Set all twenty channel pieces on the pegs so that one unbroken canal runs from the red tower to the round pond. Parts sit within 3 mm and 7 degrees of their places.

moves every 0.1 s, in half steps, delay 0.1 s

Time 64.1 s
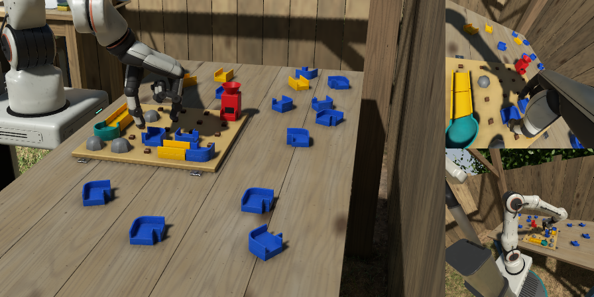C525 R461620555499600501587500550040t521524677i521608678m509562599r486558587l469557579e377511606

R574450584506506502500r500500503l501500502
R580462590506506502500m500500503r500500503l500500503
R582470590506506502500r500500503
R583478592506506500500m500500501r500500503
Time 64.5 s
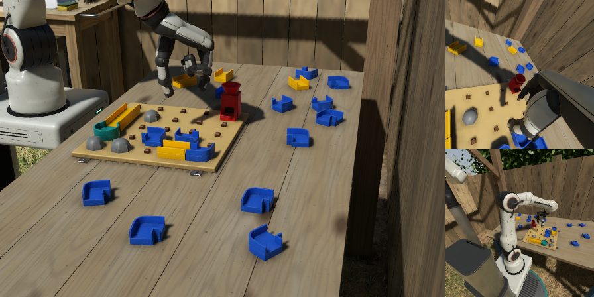C525 R476612571496600504589501546040t522524677i521608678m509562605r486558590l469556583e377510610

R583482594506506498500r500500503
R583486594508504498500
R583490594508504498500r500499502
R583494592506506498500
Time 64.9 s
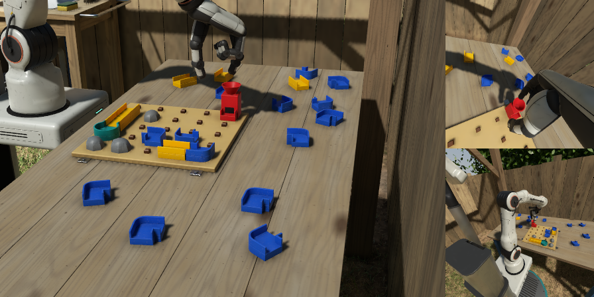C525 R497608594494599509590502543040t522524677i521608678m509562605r486557593l469556584e384511611

R583496592506506498500
R583500594506506498500t500501500
R581504592508506498500
R583506592508506498500
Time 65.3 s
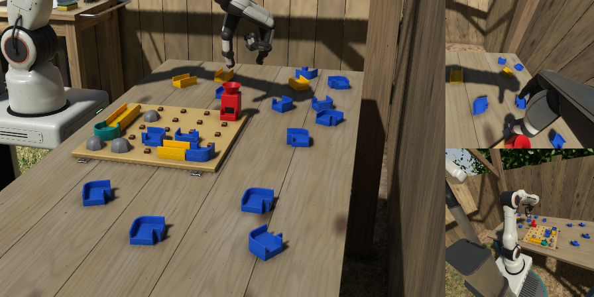C525 R513608612493599512592502540039t522524677i521608678m509562605r486557594l469556584e392513612

R583510592506506498500
R583514592506506498500
R581518592508508498500
R580524590506508496500
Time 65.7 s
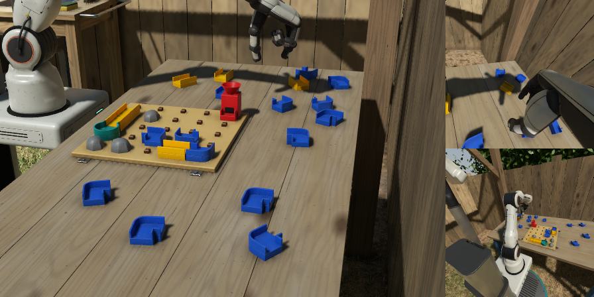C525 R531610633491598517593502536039t522525677i521608678m509562605r486557594l469556584e406519614

R580530588506506496500
R576544582508506498500
R565556569506506498500
R540556544504504496500
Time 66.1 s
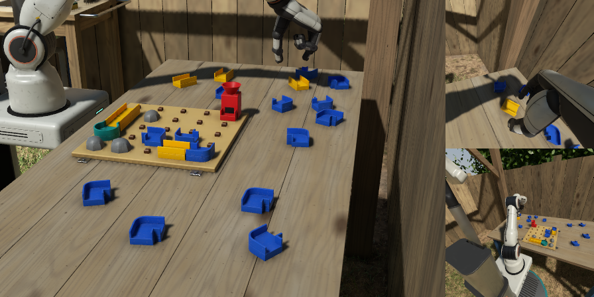C525 R550620653491597521595502531039t522525677i521608678m509562605r486557594l469556584e425531621

R515544517
R502524500502502496500
hold
hold
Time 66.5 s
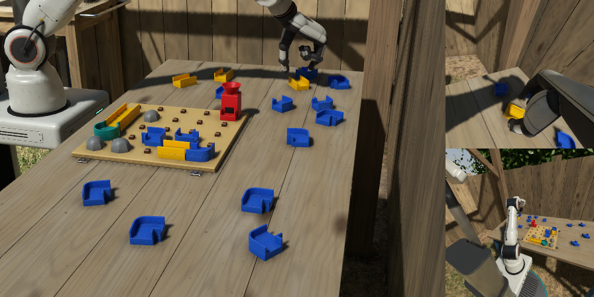C525 R552626656492597523595501530039t522525677i521608678m509562605r486557594l469556584e428534622

hold
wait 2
R498498496
hold
R498498496
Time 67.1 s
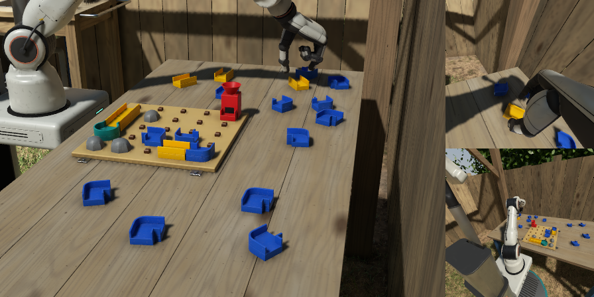C525 R552626656493597523595500530039t522525677i521608678m509562605r486557594l469556584e428534622

hold
hold
R498508498500502500500t500504500i500497500
R496520496t500506500i500495500
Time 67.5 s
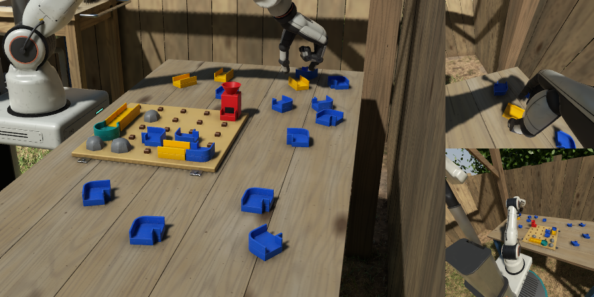C525 R552627655493597523595500530039t522525677i521608678m509562605r486557594l469556584e428534622

R496528496500502500500i500495500
R498526498i500498500r500500499
R498520498t500507499i501494499m500500498r500501497l501500498
R498512500t500501500i500499500m500500501r500501500l501500500
